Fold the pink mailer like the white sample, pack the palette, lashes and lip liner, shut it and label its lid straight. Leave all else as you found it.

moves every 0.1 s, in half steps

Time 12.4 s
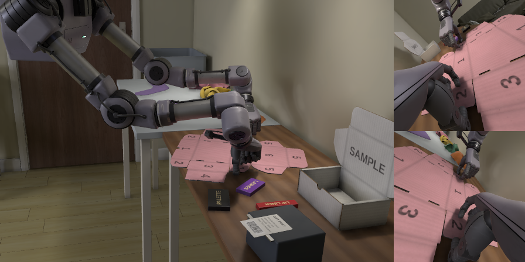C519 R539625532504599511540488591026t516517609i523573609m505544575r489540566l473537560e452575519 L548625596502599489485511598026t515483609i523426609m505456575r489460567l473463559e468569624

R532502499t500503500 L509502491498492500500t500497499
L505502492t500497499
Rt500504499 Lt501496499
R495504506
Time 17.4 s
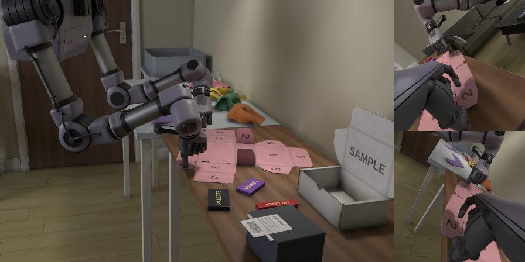C519 R497622534502599512516488598024t516519608i523573609m505544575r489540566l473537560e420595520 L504622601500599488502512599024t515481608i523426609m505456575r489460567l473462559e430595629

R496528504 L496530500
R500518504 L498520498
R501512508 L499510492
R503502512 L500500486
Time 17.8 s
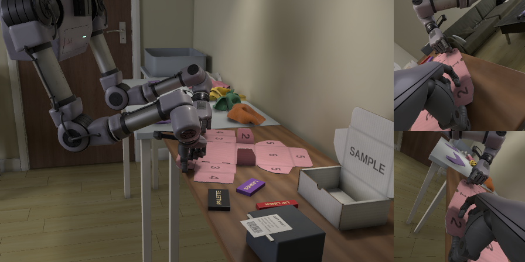C519 R497625535502599512516488598025t516519608i523573609m505544575r489540566l473537560e419595521 L503626600500599488502512599025t515481608i523426609m505456575r489460567l473462559e429595628

R501492510 L499492488
R499482508 L499482492
R501476508t500503499 L499476492
R501474510504500500500 L499474490496500500500t501496499
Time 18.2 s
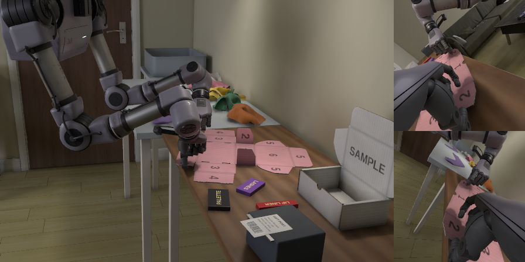C519 R497622537502599512516488598027t515516609i523573609m505544575r489540566l473537560e420595523 L503622599500599488502512599028t515484609i523426609m505456575r489460567l473463559e430595626

R503472512506500499500t500505499 L499472488494500501500t501495499
R502472516508500499500 L500472486492500501500
R502472520508500499500t500506498 L498474480490502501500t501493498
R503476525510498497500t500507498 L497476475490502501500
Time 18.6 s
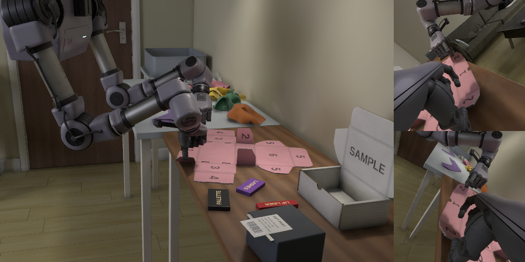C519 R498616539503599517516483597027t515516608i523573609m505544575r489540566l473537560e420595523 L503616596500599483503517598027t515484608i523426609m505456575r489460567l473462559e430595626

R503482528512498497500t500507499 L497480470488502501500t501492498
R503488532512498499500t500507500 L495488467488502501500
R502494538514498500500t500507500 L494496463486502500500t500492500
R502502540514496498500 L492504461486502502500
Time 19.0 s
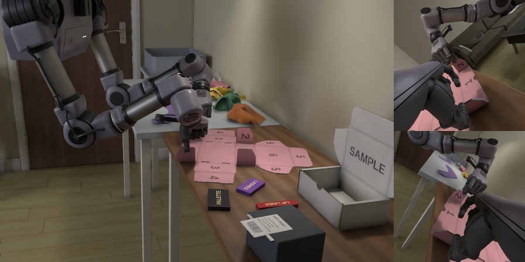C519 R499612546504597524514475596019t517524606i523573609m505544575r489540566l473537560e421594525 L503612589499597475504525597019t518475606i523426609m505456575r489460567l473463559e431594624

R500514540514496498500t498503502 L492514461486504502500
R500520538516496500500t497498503 L492520465486504500500t498503503
R500522536516496498500t498495503 L491520467484504500500t498505503
R503518528514498498500t499496501 L495518471486502500500t499505502
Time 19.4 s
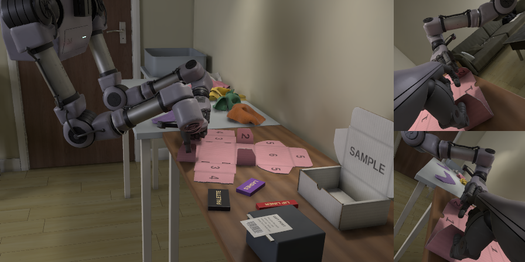C519 R499615554504594534511465593020t515523609i523573609m505544575r489540566l473537560e421594529 L501615581497594466506534594020t515477608i523426609m505456575r489460567l473462559e429594621

R502524518510498499500t499496501 L498524482490502501500t499505502
R499530508508498499500t500496500 L499530490492504501500t499504501
R498534504506496499500t500497501 L498534496492504501500t500503501
R498532500504496498500t501497500 L500532500494502499500
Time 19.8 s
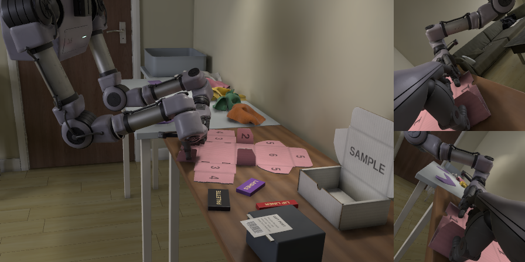C519 R499621556504592540509460591024t515520609i523573609m505544575r489540566l473537560e420595528 L501621579496592460508540591024t515480609i523426609m505456575r489460567l473462559e429595622

R500520500 L500520502t500502499
R498502498502500500500 L500504502
R495472487 L499472512
R495438471 L501438528t499504501
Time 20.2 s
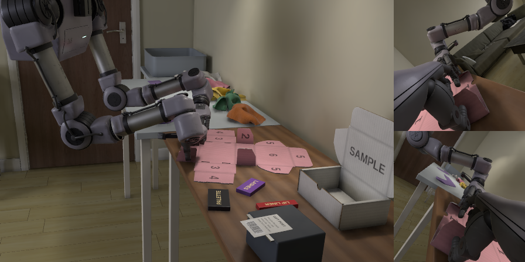C519 R498618554503591541509459591025t515518609i523573609m505544575r489540566l473537560e420595526 L501618581496591460508540591025t515482608i523426609m505456575r489460567l473462559e429595623

R500424446 L508424555500500500500t500501500
R502436424498502500500t500501500 L518436576502498500500t500499500
R518462407490508503500 L537462586510492501500
R536488405483516504500 L555488584516486502500
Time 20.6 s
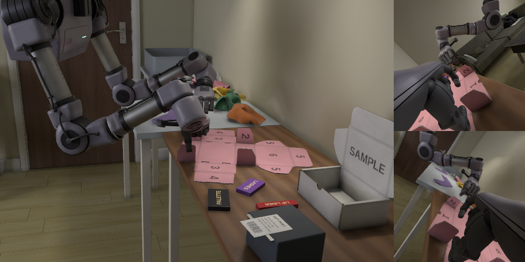C519 R500607540504593537511463592025t515519609i523573609m505544575r489540566l473537560e422593511 L505608595497593463506537593025t515482608i523426609m505456575r489460567l473462559e434593638

R552502405479520506500 L570502582522482500500
R558510410477520506500 L574510578524478501500
R558518412475520505500 L575516574524478501500
R551526419477520504500 L567526570524480501500
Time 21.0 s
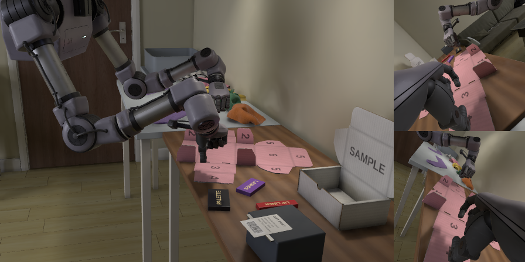C519 R513610517504598519528480594024t515519609i523573609m505544575r489540566l473537560e430588501 L522610615501598480490520597025t515481608i523426609m505456575r489460567l473463559e444588646

R534548441484514502500 L547550549518486500500
R515566473490506501500 L522566522508494499500
R501550494 L503550506
R498520500 L498520502502500498500
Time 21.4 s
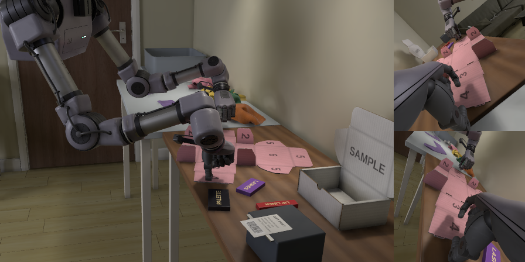C519 R516620511504599513533486593024t515519609i523573609m505544575r489540566l473537560e432587500 L527620620501599486485514598025t515481608i523426609m505456575r489460567l473462559e447586646

hold
hold
R502514500 L500514498
R502528502 L500528498
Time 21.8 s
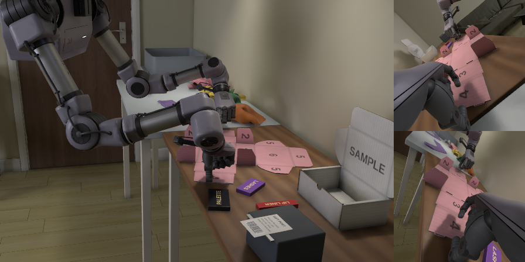C519 R516622511504599513532486594024t515519609i523573609m505544575r489540566l473537560e432587501 L527622620502599486486514598025t515481608i523426609m505456575r489460567l473462559e446586646

R502528502 L500530496
R502520504 L500520496
R501510510 L499510490
R502502516 L498500486
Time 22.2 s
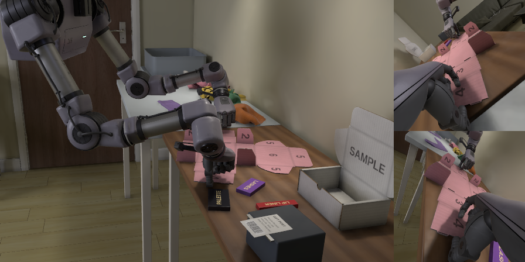C519 R517625513505599513532486594025t515519608i523573609m505544575r489540566l473537560e432587502 L527625618502599486486514598025t515481608i523426609m505456575r489460567l473462559e446587644

R500492514 L498492486t501499500
R499482508 L497482492
R501476508t501503499 L499474492
R501474508 L501472490t501496499
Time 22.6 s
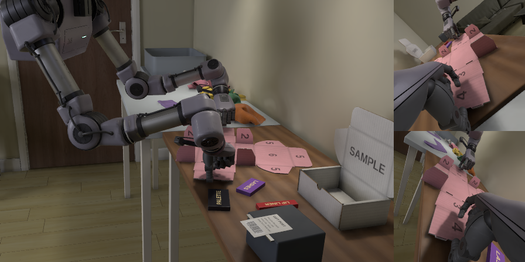C519 R517622514505599513532487594028t514516610i523573609m505544575r489540566l473537560e433587503 L526622617502599487486513598027t515484609i523426609m505456575r489460567l473462559e446587643

R503472512t502505498 L501472488500498500500
R502472516500502502500t502506498 L498474484t502494498
R502474522498500502500t502507498 L496474477502500500500
R501476526496500502500t502507498 L497476474504500500500t502493498
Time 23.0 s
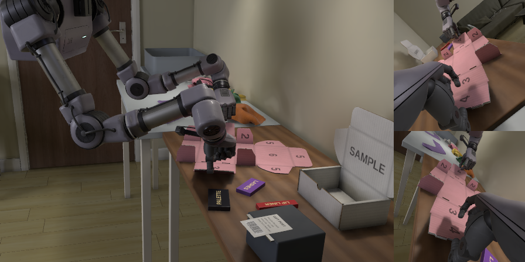C519 R517616516504599511533489594027t515516609i523573609m505544575r489540566l473537560e434587505 L527616614502599489485511598028t515484609i523426609m505456575r489460567l473463559e446587641

R503478528t502508498 L497478470t502492498
R501486526t502508498 L497486474500500502500t502492499
R498502502506500499500t501508499 L498502500494500501500t502492499
R495520473512500497500t501508499 L501520528488500499500t502492500
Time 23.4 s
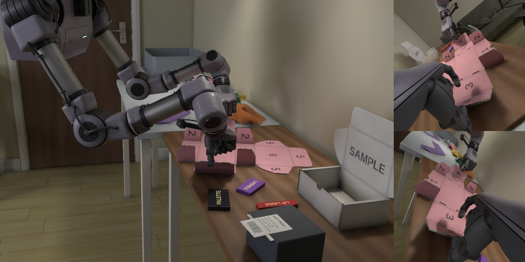C519 R518613519504599511533489594024t516519607i523573609m505544575r489540566l473537560e435587507 L527613612502599489485511598025t516482607i523426609m505456575r489460567l473462559e447587639

R492534461515500496500t501507500 L500532540484500498500t501493500
R494538463515500496500t501505501 L502538536484500498500
R497544475510500497500t500499501 L501544524490500499500t499501500
R501544488t499495501 L501544510t498504501
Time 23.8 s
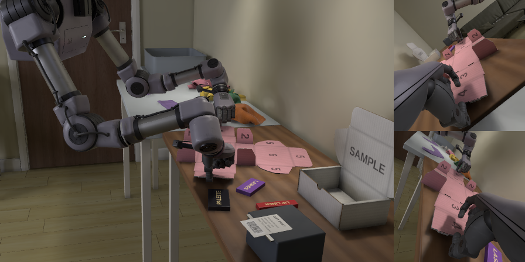C519 R517622512506598520532479592019t517524608i523573609m505544575r489540566l473537560e431586498 L527622619503598479486521597020t517476608i523426609m505456575r489460567l473463559e446586648

R500528498t499494501 L502528502t498505501
R500510500t499495501 L500510500
Lt500502500
R500500500
R500500502 L500500498
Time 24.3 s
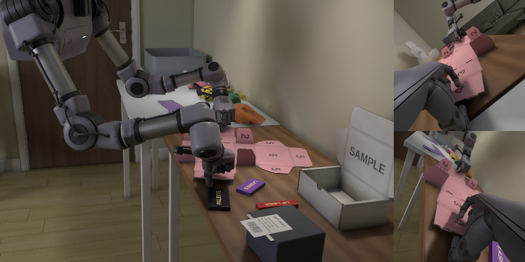C519 R517625512506598520532479592024t516519609i523573609m505544575r489540566l473537560e431587499 L527625619503598479485521597024t515480608i523426609m505456575r489460567l473463559e445587648

R501500512 L497500488498500500500
R501500524t500501500 L496500477
R503498530 L495498471
R503492530500500498500 L495494469500498500500
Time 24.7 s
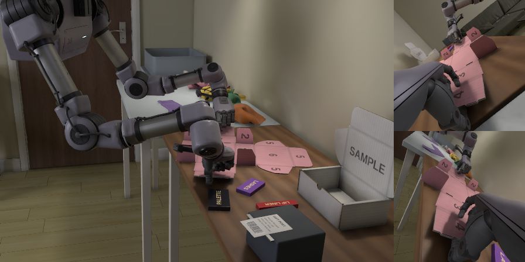C519 R517624516506598520532479592024t516519609i523573609m505544575r489540566l473537560e431587502 L526624615503598478486522597024t516481608i523426609m505456575r489460567l473462559e445587645

R503478528 L495480469
R501464526502500500500 L497464472
R503450526 L499450474498500500500
R505444527504500498500 L499444472496500500500
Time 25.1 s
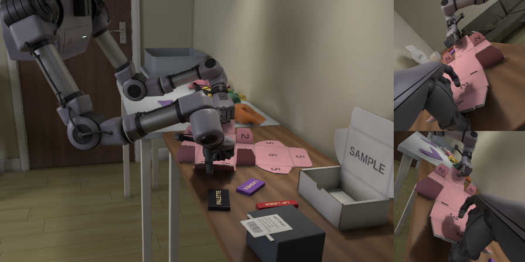C519 R517617522507597521532478592025t515519609i523573609m505544575r489540566l473537560e432588505 L525618609503597478485522596025t515481608i523426609m505456575r489460567l473462559e444588641

R505442533504500498500 L497442468496500500500
R504442541504500498500 L494442459494500499500
R505448549506500499500t500502499 L495448451494502499500
R506452555508500497500 L496452445492502499500t500499500
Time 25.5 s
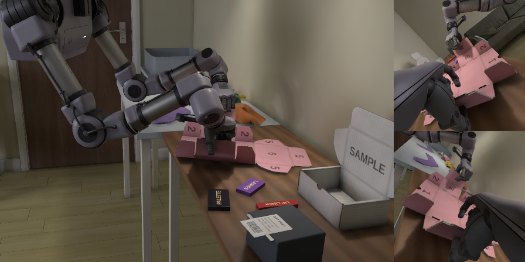C519 R518605530508597524532474591025t515518609i523573609m505544575r489540566l473537560e434588510 L525606601504597475485526595025t515481608i523426609m505456575r489460567l473462559e445588636

R506462561510500497500 L495460437490500499500
R504472553510500497500 L494472445490498499500
R498494496504500498500t501503499 L500494504496500500500
R493512433496500502500l500500499 L505512567504500500500t501496499r500500499
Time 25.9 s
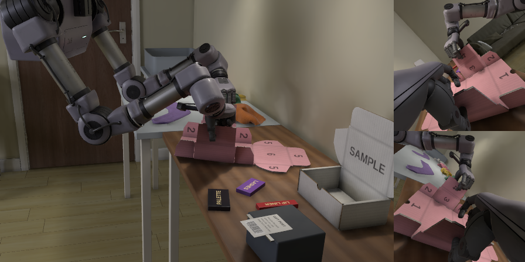C519 R519599540510595530531468590026t515518608i523573609m505544575r489540566l473537560e435588515 L524600591505595469486531594026t515483609i523426609m505456575r489460567l473462559e446588630

R491522400492500503500t501504499 L509520600506500501500
R490516404492496503500t500502500 L510516596508504501500
R491488437494484503500t500500501 L503488565508516501500t500501500
R492460477496474502500t500498501 L497460524506526501500
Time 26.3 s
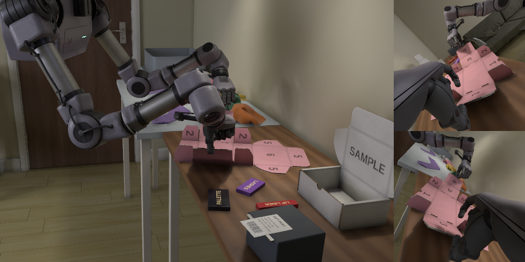C519 R516602520507597525527474593022t516521608i523573609m505544575r489540566l473537559e435585500 L525602611503597475490526596023t516479608i523426609m505456575r489460566l473462559e448585646

R498466496496480500500 L500466504504520500500
R500488500 L500486500
hold
hold
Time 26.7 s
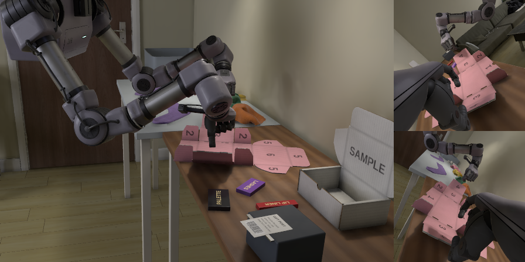C519 R516597519505597524519476595024t516519608i523573609m505544575r489540566l473537559e438583499 L525597611500597476499524597024t516481608i523426609m505456575r489460566l473462559e452583646

hold
hold
R502500502
R502500502 L500502500
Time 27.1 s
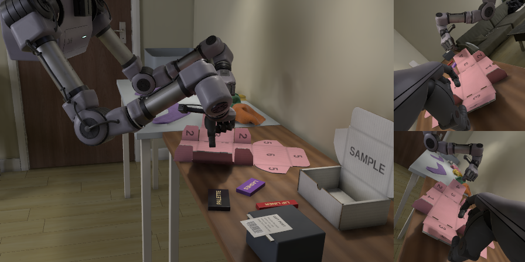C519 R516597520505597524519476595024t516519608i523573609m505544575r489540566l473537559e439582499 L525597611501597476499524597024t515481608i523426609m505456575r489460566l473462559e452583646

hold
hold
hold
hold
Lt500502504i500497506m500500504
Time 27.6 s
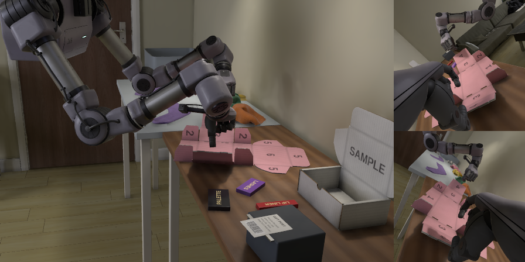C519 R517597520505597524519476595024t516519608i523573609m505544575r489540566l473537559e439582499 L525597611501597476499524597024t515481608i523426610m505456575r489460566l473462559e452583646

Lt500509512i501487514m500495522
Lt499521515i502475515m500472543
Lt500526511i502476509m500449544
Lt500522503i502483501m500448527
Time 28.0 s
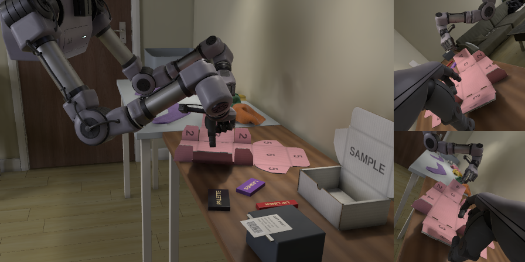C519 R517597520505597524519476595024t516519608i523573609m505544575r489540566l473537559e439582499 L525597611501597476499524597079t515504624i525399626m505421623r489460566l473462559e452583646

Lm500463508
Lm500482500
hold
hold
hold
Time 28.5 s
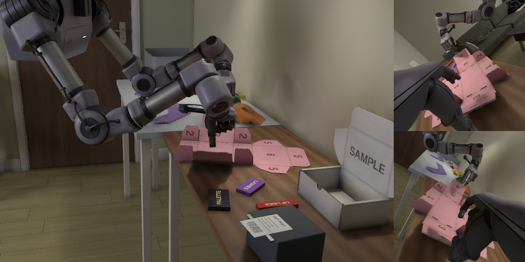C519 R517597520505597524519476595024t516519608i523573609m505544575r489540566l473537559e439582499 L525597611501597476499524597096t515512623i526396625m505394625r489460566l473462559e452583646

hold
Rt500500501i500502502
Rt499496508i500508510m500500511
Rt499485514i501520515m500514534
Rt499474513i502525512m500537546
Rt500475507i502520505m500557537
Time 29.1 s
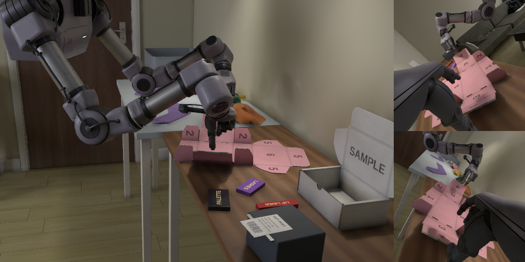C519 R517597520505597524519476595043t515510620i524588623m505549599r489540566l473537559e439582499 L525597611501597476499524597096t515512623i526396625m505394625r489460566l473462559e452583646

Rm500543517
Ri500505499m500525502
Rt500497499m500512499
Rm500508500
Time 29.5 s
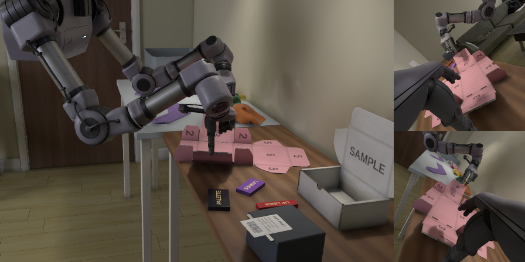C519 R517597520505597524519476595096t515489623i526605625m505602625r489540566l473537559e439582499 L525597611501597476499524597096t515512623i526396625m505394625r489460566l473462559e452583646

hold
hold
R513500513500498500500t500507502i500498501m500497500 L483502488499500492500t500493502i500502501m500502500
R527502527t500511502i499495501m500493500 L465502474500498484500t500490502i499506501m500506500
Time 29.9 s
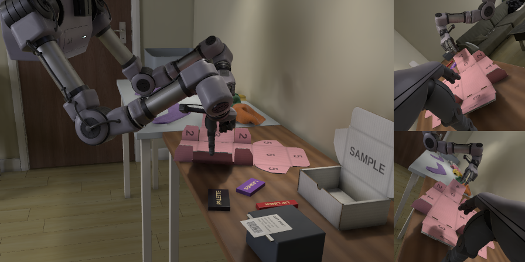C519 R518597520505597524518476595096t515489623i526605625m505606625r489540566l473537559e440582501 L524597610503597476499524597096t515511623i526396625m505394625r489460566l473462559e450584645

R533504534500498500500t500513501i499492501m500491500 L455504469500498482500t500487501i499509501m500509500
R533504534500496500500t500512500i499490500m500490500 L457504469498498482500t500488500i499510500m500510500
R531504531t500510500i499490500m500489500 L459504471498498482500t500491499i499510499m500510500
R533504532500498500500t500510500i499490500m500489500 L459504469500498480500t500491500i499509500m500511500
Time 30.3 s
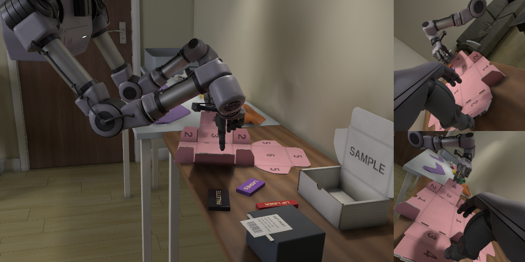C519 R525598528504597524516476596074t515504624i525593626m505594625r489540566l473537559e447579508 L515598604517596476501525597074t515496624i525409626m505406625r489460566l473462559e438591641

R531504531500498500500t500510500i499490500m500489500 L457506469500500480500t500490500i499509500m500511500
R531502531500496500500t500511500i499489500m500489500 L457506469498500482500t500489500i499510500m500511500
R533502532t500511500i499489500m500489500 L459504471498498482500t500488500i499511500m500511500
R533504532498498498500t500509500i499489500m500489500 L459506471500498482500t500490500i499511500m500511500
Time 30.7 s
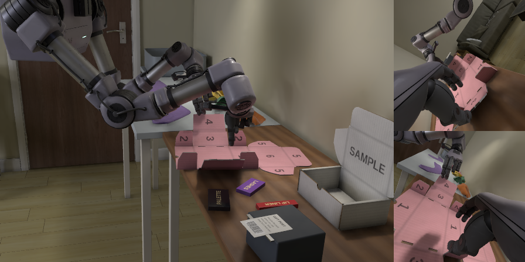C519 R531599535503597524514475596048t515517625i523580626m505580625r489540566l473537559e453574514 L507599597531592476503525597049t515485624i523421626m505419625r489460566l473462559e425597632

R529510529498498498500t500507500i499490500m500490500 L459510469500498482500t500491500i500505500m500511500
R527518527500496500500t501506499i500496499m500496499 L463518472500498484500t500498500i500505500m500505500
R518530518500498500500t500499500i500499500m500499500 L474530481499500488500t500497500i500504500m500504500
R507536507t500501500i500498500m500498500 L489538493t501498499i500504499
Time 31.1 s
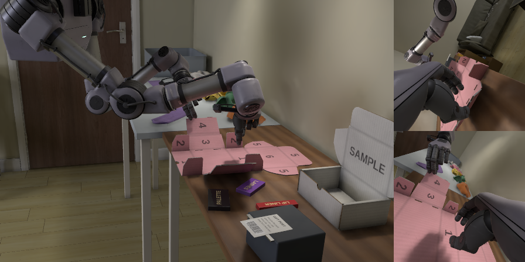C519 R537603540502597524512476596032t515524624i523572625m505572625r489540566l473537559e458569518 L500602592542588476505524597035t514479625i523429626m505429625r489460566l473462559e412598620

R502526504t500507498i500495499m500496499 L496528498t501493499i500504499m500503499r500500498l500500499
Rt502519495i499490498m500490497r500500497l500500498 L500512500500500500500t501494499r500500497l500500498
R502500498t500501500i500499500m500499500r500500501l500500501 Lt500494499i500503500m500503499r500500497l500500497
Rt499493502i500503501m500502501r500500501l500500501 Lt500502501i500499501m500499501r500500502l500500501
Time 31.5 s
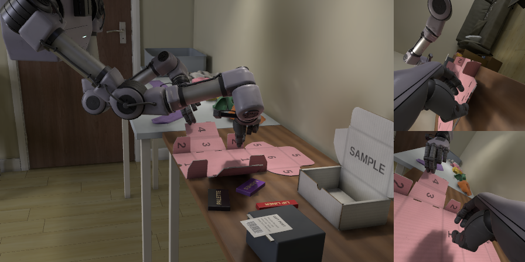C519 R537606540503597524512476596014t516535622i522565624m505565623r489540564l473537558e457569519 L499606592543587476505524597025t516472623i522433625m505432624r489460563l473462557e410598620

Rt499489503 Lt499504501
Rm500502501
L498500500t500502500i500499500
R498500500
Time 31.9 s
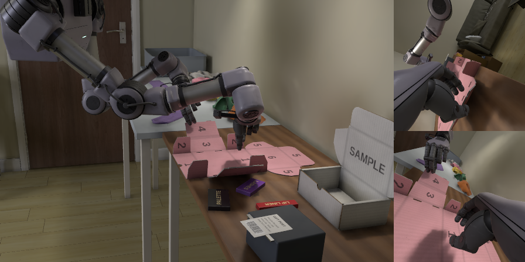C519 R537606540503597524512476596030t515524625i522569625m505569625r489540566l473537560e457569519 L499606592542587476505524597030t515476624i522431626m505431626r489460566l473462559e410598620

hold
hold
hold
R499492472500492500500 L500482502
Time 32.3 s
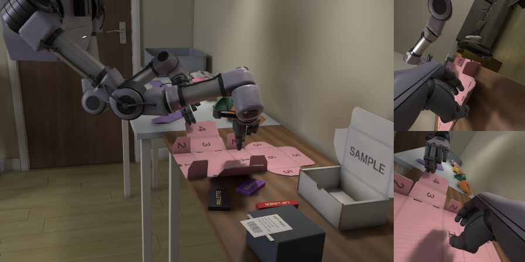C519 R537606540503597524512476596030t515524625i522569625m505569625r489540566l473537560e457570519 L499606592542587476505524597030t515476624i522431626m505431626r489460566l473462559e409598620

R496486441500482500500 L499466506
R498490421500478500500 L500460504
R498498423500478500500 L500464504
R497500451500484500500 L500476504
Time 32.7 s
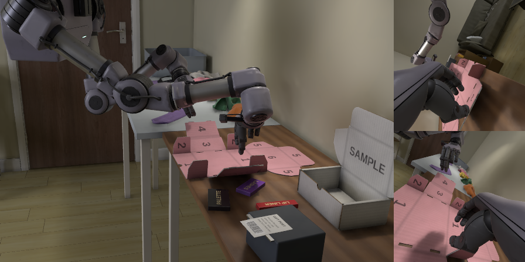C519 R536605526500597524498476597030t515524625i522569625m505569625r489540566l473537560e463561510 L499599593543587476505524597030t515476624i522431626m505431626r489460566l473462559e412598621

R498500484
hold
R500502500
hold
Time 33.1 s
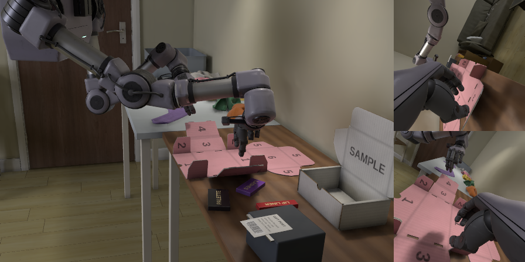C519 R536605524499597524495476597030t515524625i522569625m505569625r489540566l473537560e464559508 L499597593542587476505524597030t515476624i522431626m505431626r489460566l473462559e413598621

hold
B500499501
B501491510
B503476524
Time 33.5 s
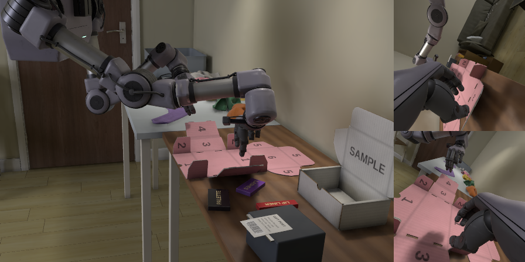C519 R537605525499597524495476597030t515524625i522569625m505569625r489540566l473537560e465559508 L499597594543587476505524597030t515476624i522431626m505431626r489460566l473462559e413598620

B505461539
B507451548
B507450550
B506458542
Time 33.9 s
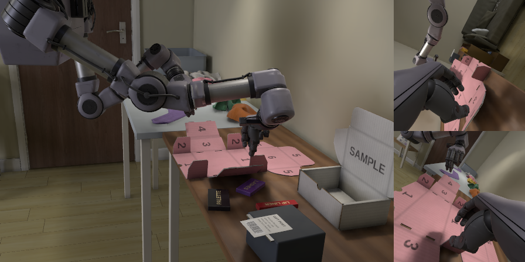C519 R544605524496597523482476596030t515524625i522569625m505569625r489540566l473537560e475559500 L497598588545587482492524597030t515476624i522431626m505431626r489460566l473462559e408598604

R499500506 B504472529
B502488512
hold
hold
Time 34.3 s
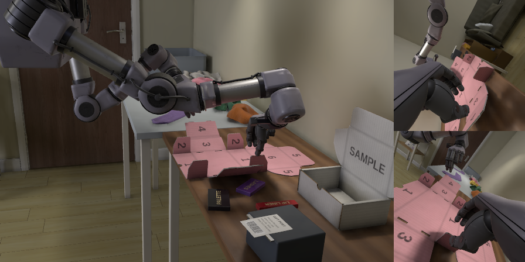C519 R547604525494597523477476594030t515524625i522569625m505569625r489540566l473537560e479559497 L497597586546587484487524596030t515476624i522431626m505431626r489460566l473462559e407598598

hold
hold
hold
hold
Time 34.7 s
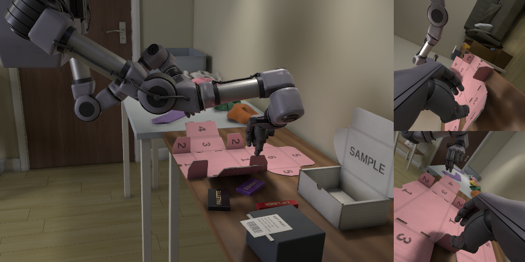C519 R546605526494597523477476594030t515524625i522569625m505569625r489540566l473537560e479559497 L497597587546587484487524596030t515476624i522431626m505431626r489460566l473462559e407598598

R500502500t500502500
R500510500t500505500i500496500m500496500
R500518500t500506500i500495500m500495500
R500522500t500506500m500495500
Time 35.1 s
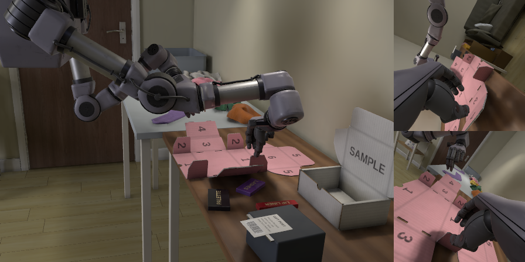C519 R546607526494597523477476594023t515528625i522566625m505566625r489540566l473537560e479559497 L497597587546587484487524596030t515476624i522431626m505431626r489460566l473462559e407598598

R500522500t500505500i500495500m500495500
R500522500t500505500i500495500m500495500
R500520500t500505500i500495500m500495500
R500512500t500505500i500495500m500495500
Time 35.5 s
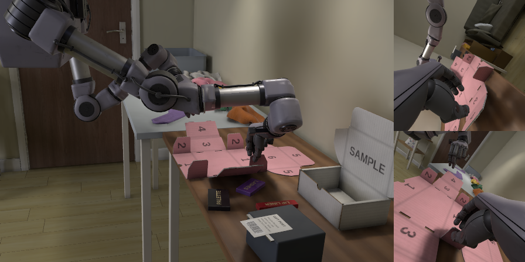C519 R546611526494597523477476594011t515534625i522561625m505560626r489540566l473537560e480557497 L497597587546587484487524596030t515476624i522431626m505431626r489460566l473462559e407598598

Rt500505500i500495500m500495500
Rt500505500i499495500m500494500
Rt500506500i499494500m500494500
Rt500501500i499494500m500497500
